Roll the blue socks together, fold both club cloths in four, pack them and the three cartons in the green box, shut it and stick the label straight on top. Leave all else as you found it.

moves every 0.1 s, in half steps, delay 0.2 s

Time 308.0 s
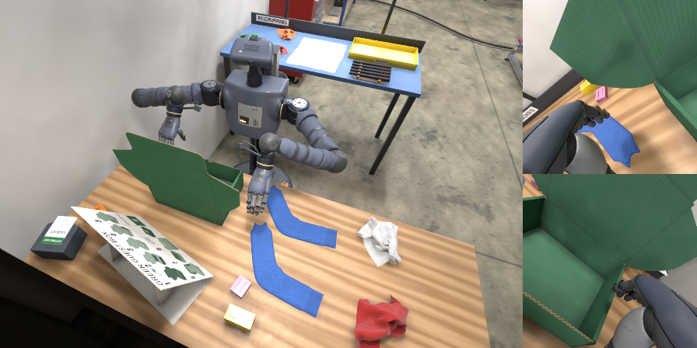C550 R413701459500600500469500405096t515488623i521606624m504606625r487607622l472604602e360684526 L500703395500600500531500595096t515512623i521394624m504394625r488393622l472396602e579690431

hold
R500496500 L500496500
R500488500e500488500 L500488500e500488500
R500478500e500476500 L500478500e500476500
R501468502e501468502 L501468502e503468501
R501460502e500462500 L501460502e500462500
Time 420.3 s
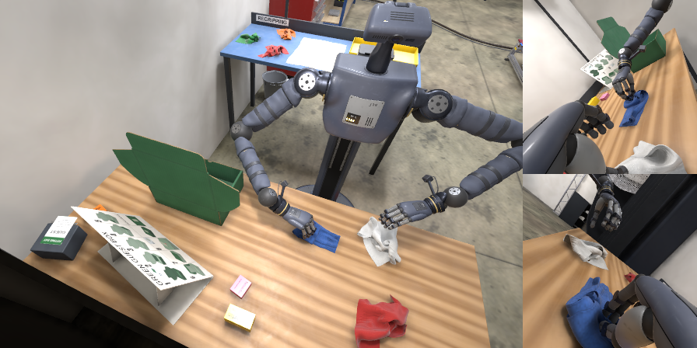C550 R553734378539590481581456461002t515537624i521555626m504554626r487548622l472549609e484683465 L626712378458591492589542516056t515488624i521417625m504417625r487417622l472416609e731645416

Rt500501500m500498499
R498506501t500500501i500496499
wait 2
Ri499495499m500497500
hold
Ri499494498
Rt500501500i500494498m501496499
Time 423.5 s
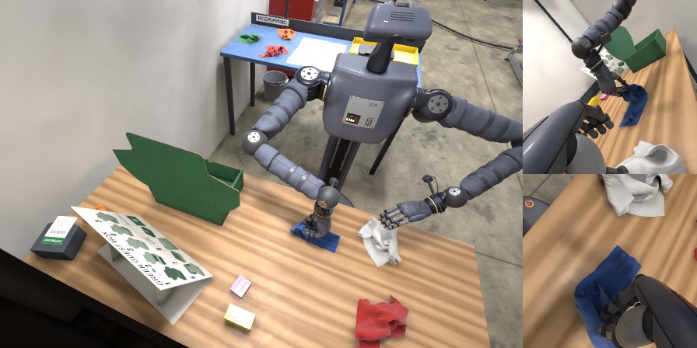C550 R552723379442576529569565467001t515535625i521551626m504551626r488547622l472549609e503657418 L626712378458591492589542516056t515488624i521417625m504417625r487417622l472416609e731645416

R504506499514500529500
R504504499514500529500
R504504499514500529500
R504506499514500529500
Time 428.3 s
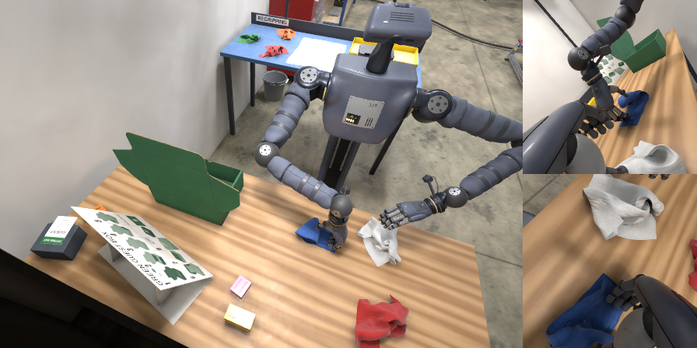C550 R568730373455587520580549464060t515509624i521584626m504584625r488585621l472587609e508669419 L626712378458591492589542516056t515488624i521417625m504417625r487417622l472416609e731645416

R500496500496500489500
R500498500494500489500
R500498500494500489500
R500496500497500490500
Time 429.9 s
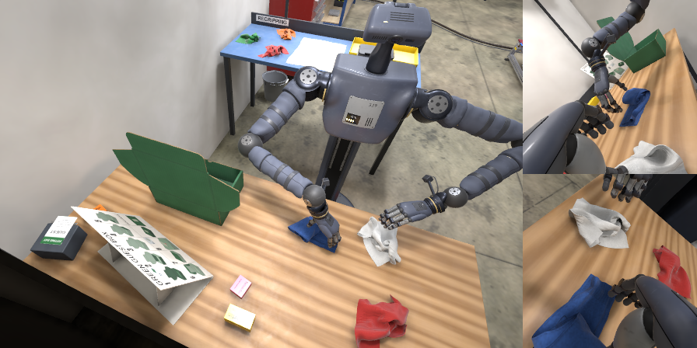C550 R562724372486599507587516454084t515497624i521596626m504596625r488597622l472595607e491672436 L626712378458591492589542516056t515488624i521417625m504417625r487417622l472416609e731645416

R473502519485510473500
R476508516486508475500
R481512512486506477500
R488520508488504481500
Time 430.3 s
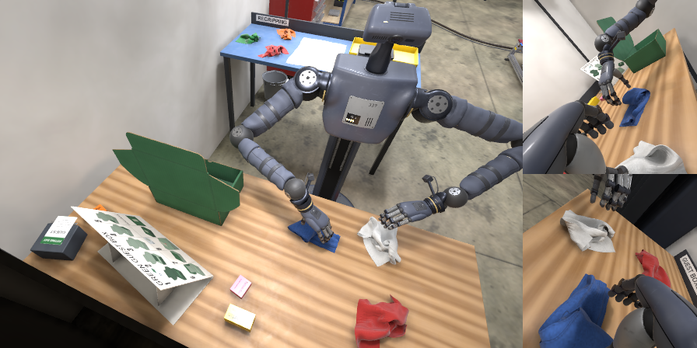C550 R557724376506600496584493447084t515497624i521596626m504596625r488597621l473595607e483674452 L626712378458591492589542516056t515488624i521417625m504417625r487417622l472416609e731645416

R493528504489502485500
R494532502492502488500
R496530501492500488500
R499524503493500490500
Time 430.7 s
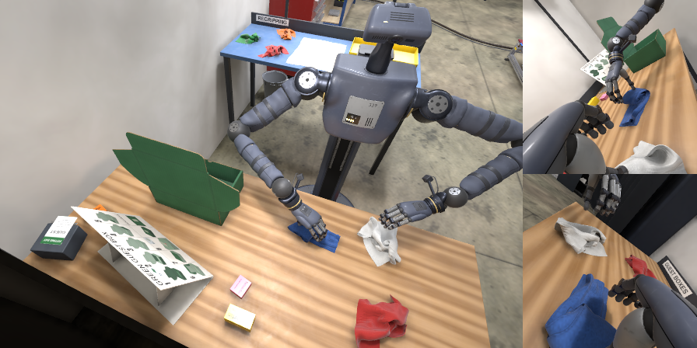C550 R555729377519597487581477446084t515497624i521596626m504596625r488597621l473595607e482678460 L626712378458591492589542516056t515488624i521417625m504417625r487417622l472416609e731645416

R499518503496500493500
hold
hold
hold
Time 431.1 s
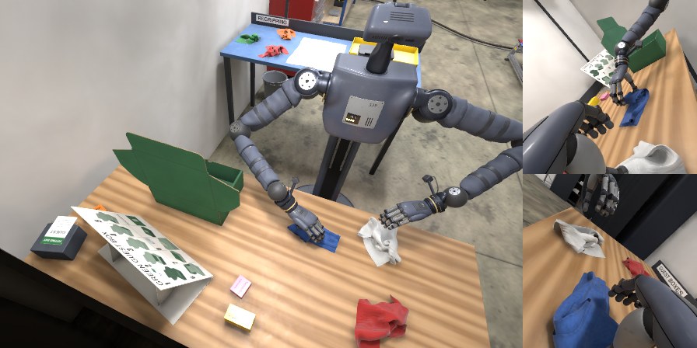C550 R554732377525595483579470447084t515497624i521596626m504596625r488597621l473595607e482680462 L626712378458591492589543516056t515488624i521417625m504417625r487417622l472416609e731645416

R501512502499500498500
R501512502
hold
Rt500505500i500497499m500495500r500496500l500496502
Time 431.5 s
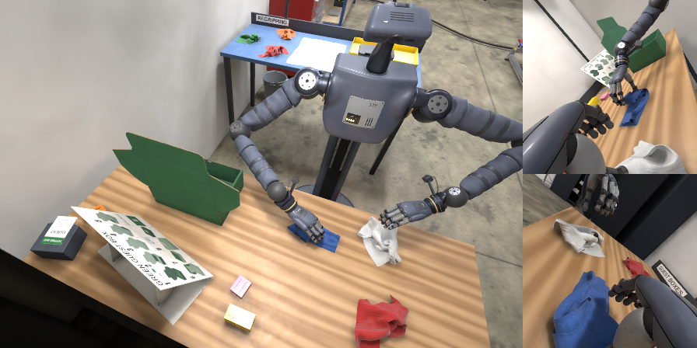C550 R554732377524595483579470447083t515498624i521596626m504596625r488597621l473595607e482680462 L626712378458591492589542516056t515488624i521417625m504417625r487417622l472416609e731645416

R503506501t500513500i500489499m500488500r500488500l500489502e498496501
R503498501t500513500i500489500m500488500r500488500
R502488499499502496500t500503500i500499500m500499500r500493500l500497501
R502476499t501511500i500494500m500498500r500494500l499498500
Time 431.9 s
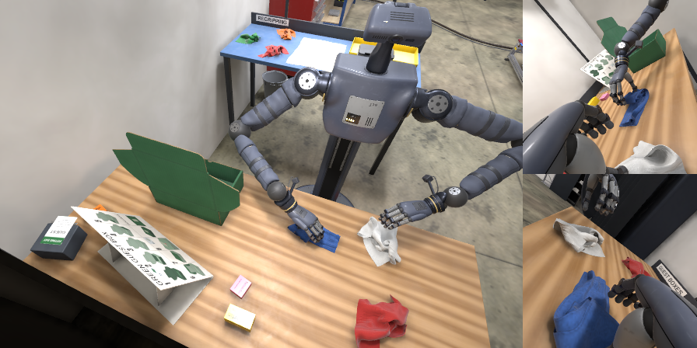C550 R554732377524596483579470447070t515504624i521589625m504588625r488589622l473587609e482679462 L626712378458591492589542516056t515488624i521417625m504417625r487417622l472416609e731645416

R503470501499502498500t500503500i500496500m500496500r500497500l500499500
R501470504500504500500t501511500i500494500m500496500r500496500l500497500
R494478508500510500500t501522496i500488499m500491499r500495500l500496500
R490484514500516500500t500503500i500497500m500499500r500497500l500497500
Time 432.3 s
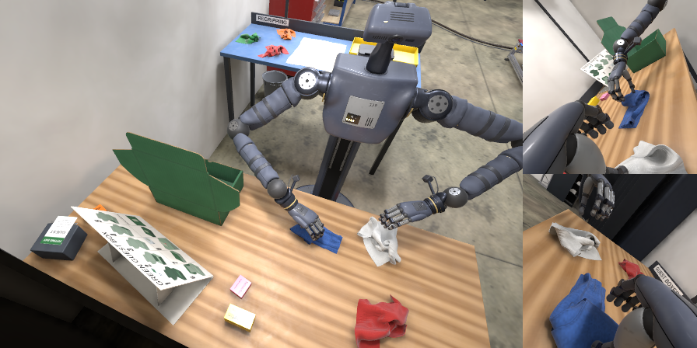C550 R554727377525595482578469445055t515513624i521583625m504584625r488582622l473584609e480677463 L626712378458591492589542516056t515488624i521417625m504417625r487417622l472416609e731645416

R485490519500520500500t499493500i500501500r500501500l500501500
R484496522500524500500t499486502m500502501
R485500524500524500500
R485500524500524500500
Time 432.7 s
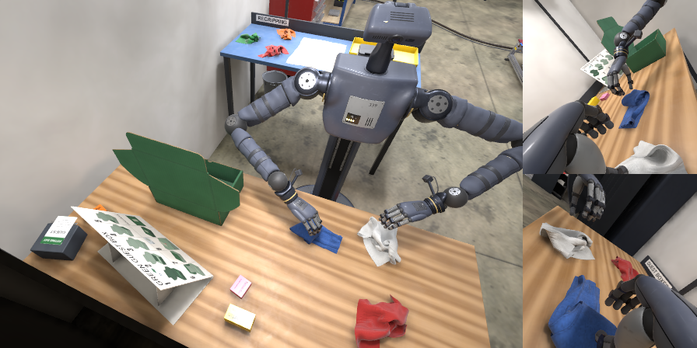C550 R552724380522595479570469435048t515517624i521579625m504581625r488580622l472582609e477674469 L626712378458591492589542516056t515488624i521417625m504417625r487417622l472416609e731645416

R482502523500524500500
R484504522500524500500
R488512516500520500500
R493522511500516500500
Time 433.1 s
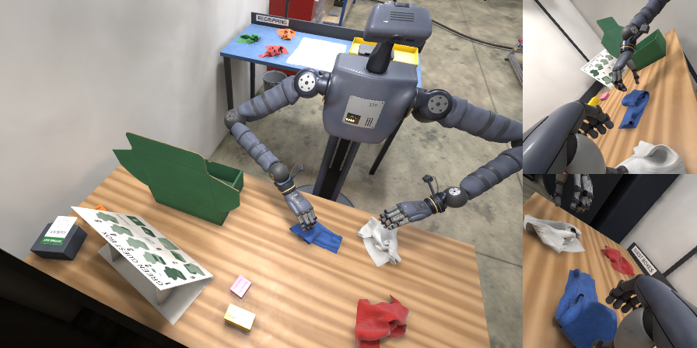C550 R548724385518595475557469424054t515512625i521581625m504581626r488581622l472584609e477676479 L626712378458591492589542516056t515488624i521417625m504417625r487417622l472416609e731645416

R497528505500510500500
R500528500500506500500
R499528498
R502528499
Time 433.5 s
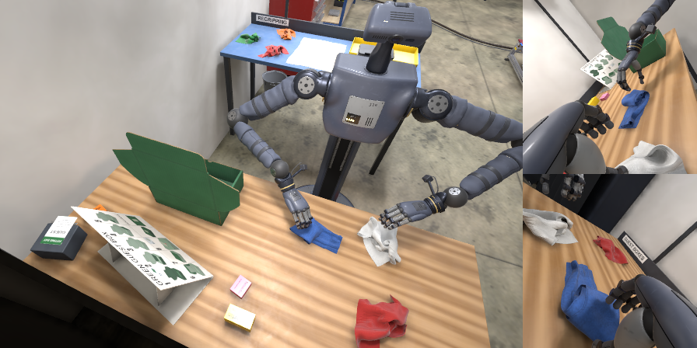C550 R546728387516595474549469418054t515512625i521581625m504581626r488581622l472584609e479680483 L626712378458591492589542516056t515488624i521417625m504417625r487417622l472416609e731645416

R502524499
R500516500
R500508500
hold
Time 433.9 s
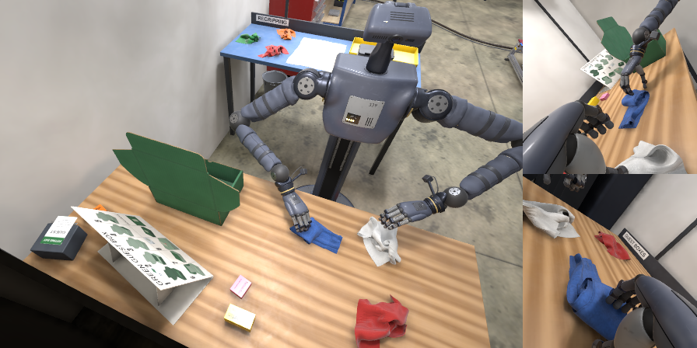C550 R547735387516595473547469418054t515512625i521581625m504581626r488581622l472584609e481683483 L626712378458591492589542516056t515488624i521417625m504417625r487417622l472416609e731645416

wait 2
R501502497t500507500i500495500m500495500r500495500l500496500
hold
R503504495497500499500i500495500m500494500r500495500l500496500
R503502495t500505500i500495500m500494500r500495500l500496500
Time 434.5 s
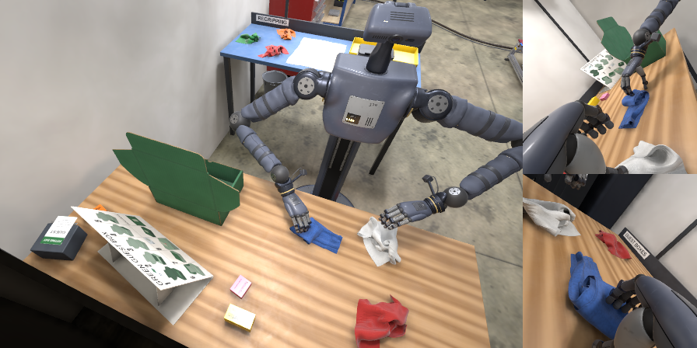C550 R547735386515595473548469418049t515515625i521579625m504579626r488579622l473582609e481683483 L626712378458591492589542516056t515488624i521417625m504417625r487417622l472416609e731645416

R503502495497500499500t500504500i500495500m500494500r500495500l500496500
R503502495t500504500i500496500m500494500r500495500l500496500
R501502496497500499500t500504500i500496500m500494500r500495500l500496500
R501502496t500505500i500496500m500494500r500495500l500496500
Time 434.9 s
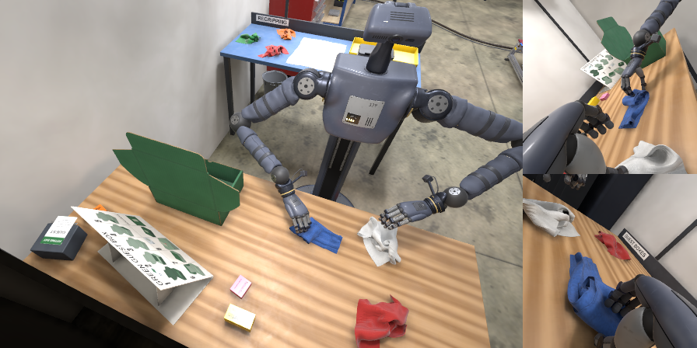C550 R548735385516594472547467418036t515521625i521573625m504572626r488573622l472577609e482684482 L626712378458591492589542516056t515488624i521417625m504417625r487417622l472416609e731645416

R503502497t500505500i500496501m500494500r500495500l500496500
R503502497497500499500t500505499i500496500m500494499r500495500l500495500
R503502495t500505500i500495500m500494500r500495500l500495500
R503502495t500505500i500493500m500494500r500495500l500495500
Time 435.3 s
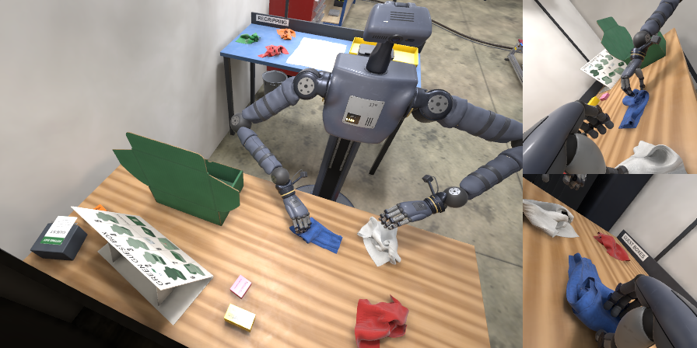C550 R548736384517594471547466419025t515526625i521568626m504565626r488567622l472572609e482685482 L626712378458591492589542516056t515488624i521417625m504417625r487417622l472416609e731645416

R503502495m500495500r500495500l500495500
R503502495497500499500t500505500i500494500m500494500r500495500l500494500
R503504495t500506499i500493499m500493499r500495500l500494500
Ri500493499m500493499r500495500l500494500
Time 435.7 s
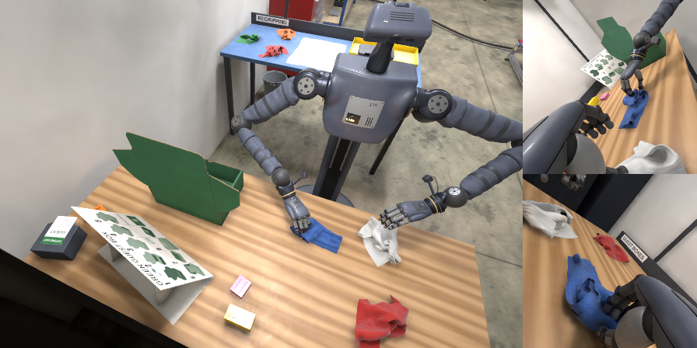C550 R549736383518594469547465419015t515531625i521562626m504559626r488561622l472566609e483686482 L626712378458591492589542516056t515488624i521417625m504417625r487417622l472416609e731645416

R501504497499500498500t500506500i500493500m500493499r500495500l500494500
R501506496t500501500i500494500m500493499r500495500l500494500
R501506497500500500500i500493499m500497499r500495500l500494500
Ri500491498r500495500l501494500
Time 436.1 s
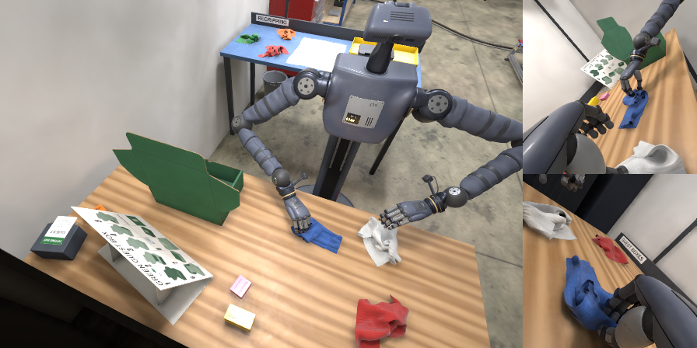C550 R549736382519593468547463420009t515532625i521557626m503555627r488555622l472558610e483686481 L626712378458591492589542516056t515488624i521417625m504417625r487417622l472416609e731645416

Rr500495500l501494500
Rt501513497i499494498m501495498r500496500
Rt502527491i498488495m501492497
Rt504539483i498481491m501488495
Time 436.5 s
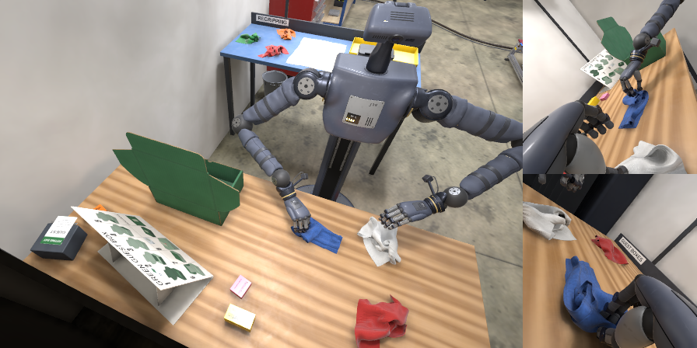C550 R549736382519593468547462420009t515529626i522553626m503553626r488549622l473551610e484686481 L626712378458591492589542516056t515488624i521417625m504417625r487417622l472416609e731645416

Rt505540481i498478490m501488494l500499500
Ri499478489m501487493
Rt506539481i499477489
Rm502486493
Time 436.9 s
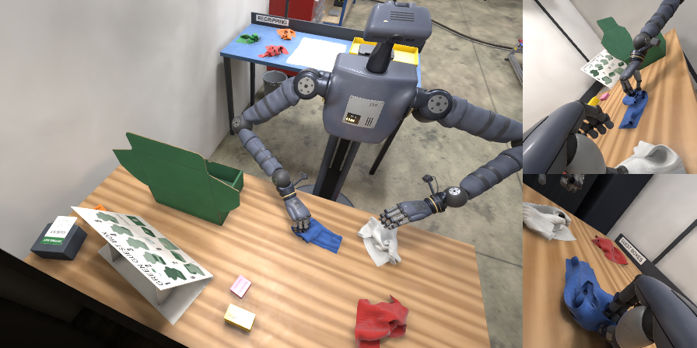C550 R549736382519593467547462420004t514534625i521554626m503553626r487548622l473549610e484686481 L626712378458591492589542516056t515488624i521417625m504417625r487417622l472416609e731645416

Ri498476489
hold
hold
hold
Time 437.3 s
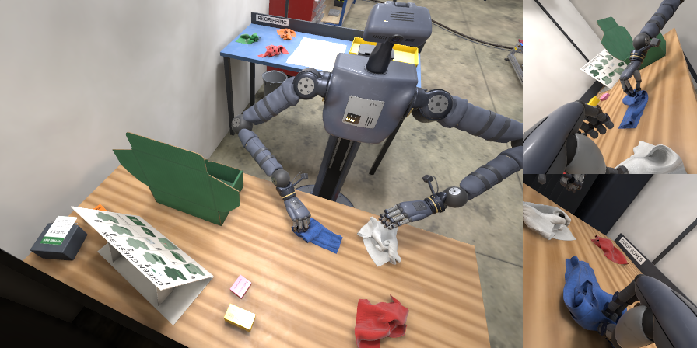C550 R549735382519593467547462420003t516535625i522553626m507553627r487548622l473549610e484686481 L626712378458591492589542516056t515488624i521417625m504417625r487417622l472416609e731645416

R502502499508498504500
R503494497513498508500
R503486495521496512500
R504478492526494515500
R506474492526492517500
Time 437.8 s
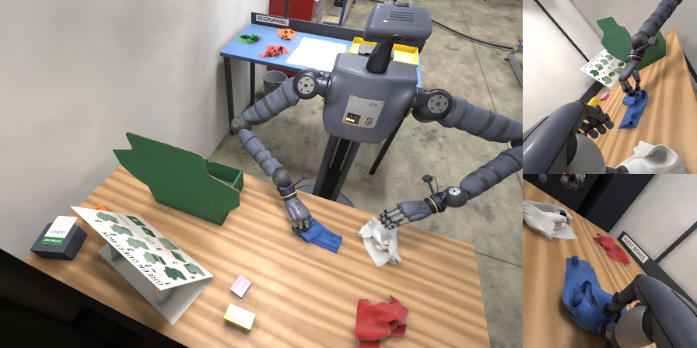C550 R549735382515595474549470418003t516535625i522553626m508553627r488548622l473549610e482685476 L626712378458591492589542516056t515488624i521417625m504417625r487417622l472416609e731645416

R508476491525490517500
R509480489525488517500
R511482488525486517500
R513482487523486520500
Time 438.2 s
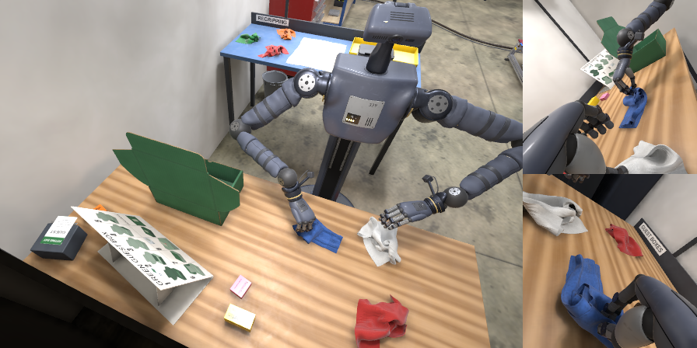C550 R550730381504600493557492418003t516535625i522553626m508553627r488547622l473549610e483681462 L626712378458591492589542516056t515488624i521417625m504417625r487417622l472416609e731645416

R513482487523486520500
R511484488523486518500e523478429
R511486488523486518500
R513488487521488520500
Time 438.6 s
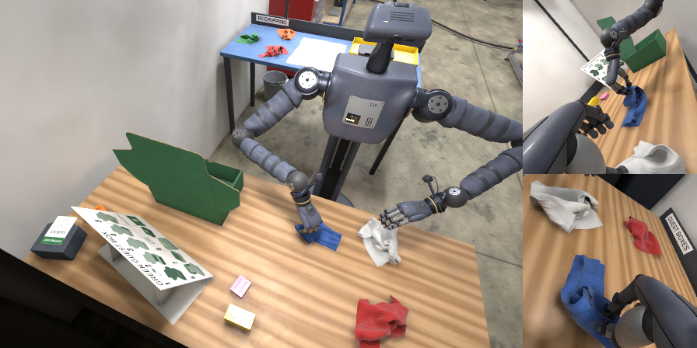C550 R552726379489599511565516425002t516535625i522552626m508552626r488547622l473549610e488678447 L626712378458591492589542516056t515488624i521417625m504417625r487417622l472416609e731645416

R517490488520486523500
R518492490520486523500
R518494490519486521500
R518496490518486522500
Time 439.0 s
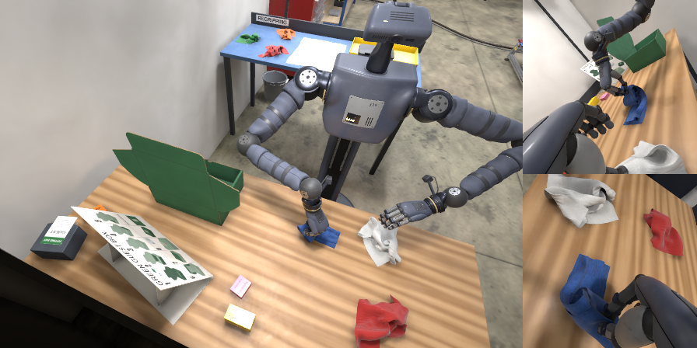C550 R555723377472593525568538437002t516535625i522552626m508552626r488547622l473549610e496674433 L626712378458591492589542516056t515488624i521417625m504417625r487417622l472416609e731645416

R518496490518486524500
R518496492518486524500
R518496492518486522500
R515496493514488518500
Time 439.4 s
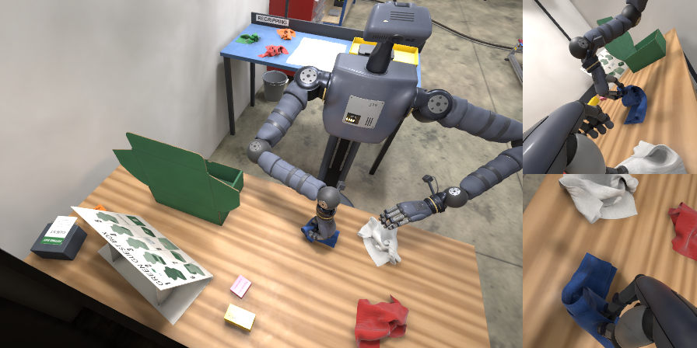C550 R558722375453582534565557451002t517535625i522552626m507551626r488547622l473549610e507670421 L626712378458591492589542516056t515488624i521417625m504417625r487417622l472416609e731645416

R509496495511492513500
R504498499
R502500499501498502500
hold
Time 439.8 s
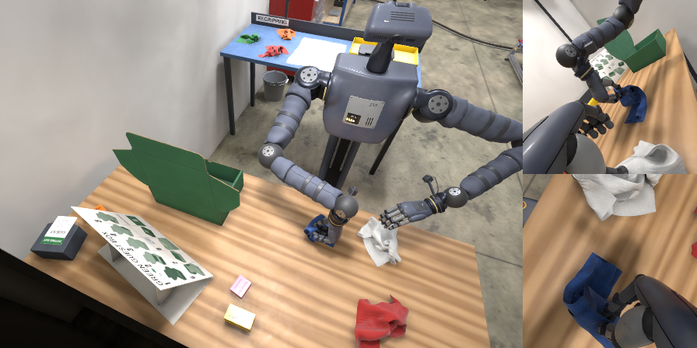C550 R560721374441572537561570462002t517535625i522552626m507551626r488547622l473549610e514668416 L626712378458591492589542516056t515488624i521417625m504417625r487417622l472416609e731645416

hold
hold
hold
hold
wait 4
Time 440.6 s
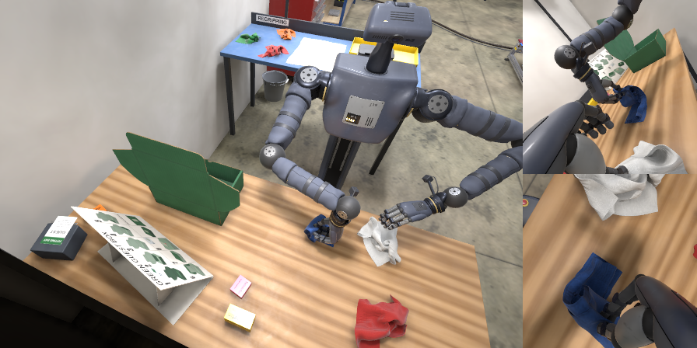C550 R560721374441572537561570462002t517535625i522552626m507551626r488547622l473549610e514668416 L626712378458591492589542516056t515488624i521417625m504417625r487417622l472416609e731645416

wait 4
R504502501503498503500
R511502501505494509500
R521504500507490515500
R527506498508486518500
R527508498511486520500
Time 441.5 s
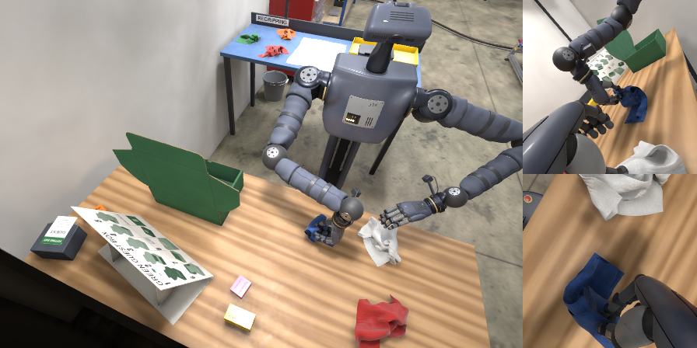C550 R562722374435567537558575467002t517535625i522552626m507551626r488547622l473549610e519668413 L626712378458591492589542516056t515488624i521417625m504417625r487417622l472416609e731645416

R527508500511486520500
R525510500508486518500
R523512501506486513500
R521512501504488505500
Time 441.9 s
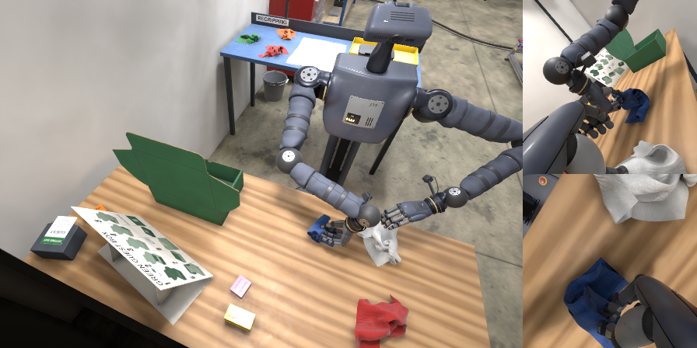C550 R568723373422553533549585479001t517535625i522552626m507551626r488547622l473549610e532667409 L626712378458591492589542516056t515488624i521417625m504417625r487417622l472416609e731645416

R521514501501490502500
R520516502499492498500
R520516502499492496500
R517516501499492498500
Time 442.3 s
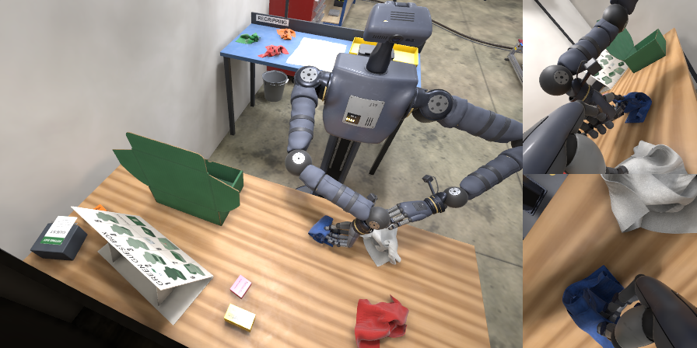C550 R572726373419551528548586484001t517535625i522552626m507551626r488547622l473549610e538668408 L626712378458591492589542516056t515488624i521417625m504417625r487417622l472416609e731645416

R517514501499492498500
R515510501499494498500
R511508501499496498500
hold
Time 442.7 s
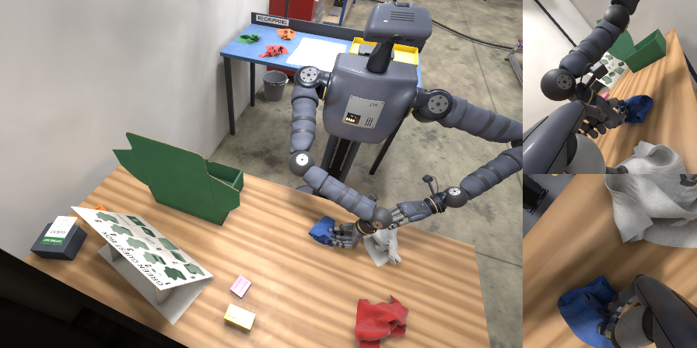C550 R576729373418552523551585486001t517535625i522552626m507551626r488547622l473549610e541669408 L626712378458591492589542516056t515488624i521417625m504417625r487417622l472416609e731645416

R501502502
hold
hold
R502500499499500496500
R502500499497500490500
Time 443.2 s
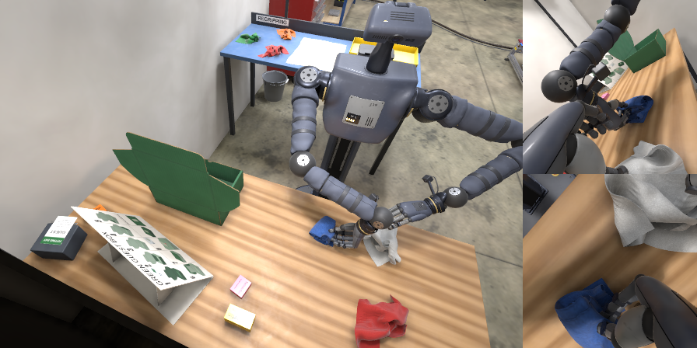C550 R577730373418553522551585486001t517535625i522552626m507551626r488547622l473549610e541669409 L626712378458591492589542516056t515488624i521417625m504417625r487417622l472416609e731645416

R504502499496500487500
R504504499494500483500
R506502500496500480500
R506502498496500480500e470500505
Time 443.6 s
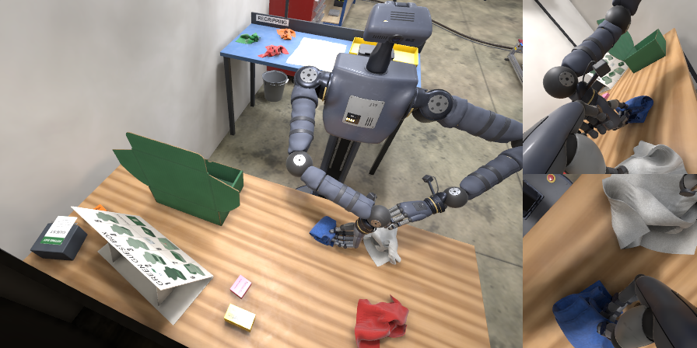C550 R578731373424561520559579484001t517535625i522552626m507551626r488547622l473549610e537671410 L626712378458591492589542516056t515488624i521417625m504417625r487417622l472416609e731645416

R506502498496500480500
R504502499496500480500
R504504499495500485500
R504502499496500489500
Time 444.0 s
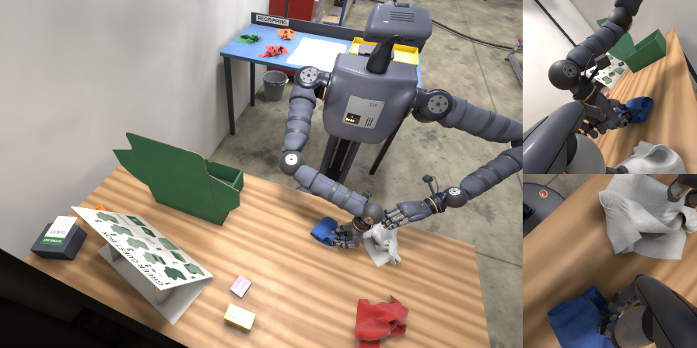C550 R580732373434573518570569482001t517535625i522552626m507551626r488547622l473549610e530671411 L626712378458591492589542516056t515488624i521417625m504417625r487417622l472416609e731645416

hold
R501500502
hold
hold
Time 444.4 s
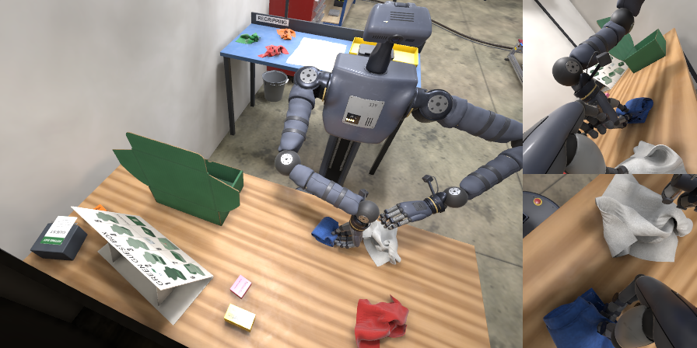C550 R580732372438576517574565480001t517536625i522552626m508551626r488547622l473549610e528672412 L626712378458591492589542516056t515488624i521417625m504417625r487417622l472416609e731645416

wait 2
R500498500498500494500t502533484i498482491m497490494r499503500l499503500
R502496499497500490500t500511495i499503500m497505499r499515502l496514502
R500496500497500490500t498484500i500523500m498522500r499531501l497528502
R500496500497500490500t499471500i501528499m500531499r500530501l500530500
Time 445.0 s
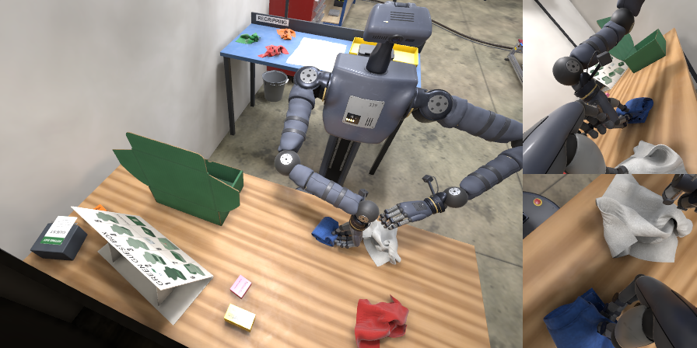C550 R580732372440578516575563480001t516536625i520553626m505551626r487549622l472550610e527673413 L626712378458591492589542516056t515488624i521417625m504417625r487417622l472416609e731645416

R500496500497500490500t499467501i501528498m500528499r501519499l502521499
R500496500499500490500t500482500i500515499m500516499r501509498l501510498
R502496499499500490500t500495500i500505500m500505500r501506498l502507498
R502496499497500490500t500501500i500499500
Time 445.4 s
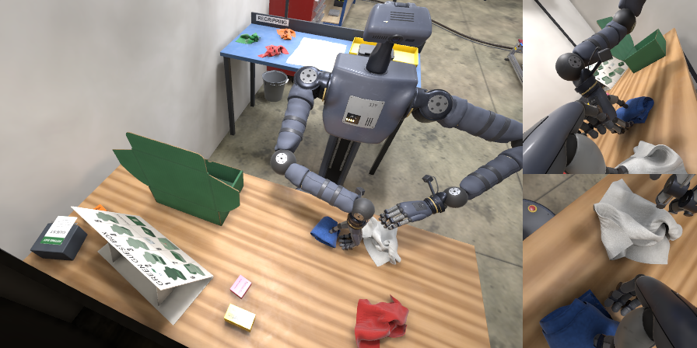C550 R581731372445582514580557479058t515510625i521583626m504582625r487580623l471582611e523674415 L626712378458591492589542516056t515488624i521417625m504417625r487417622l472416609e731645416

R500496500497500490500
R500496500497500490500t500501500r500501500
R500496500497500490500
R500496500499500490500
